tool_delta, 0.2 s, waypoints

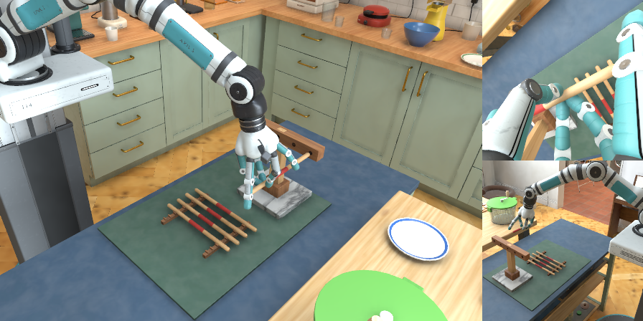R 85 613 795, 24 97 -9, -71 24 66, 9, tips 0 -12 146, 98 -32 141, 7 10 147, -7 10 146, -89 -29 145. Base. Camera 857, 3 57 82, 100 -5 0

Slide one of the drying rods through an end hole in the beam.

R493501499500500501491t500515490i502499498m495487493r506488493l498500500 B500500500
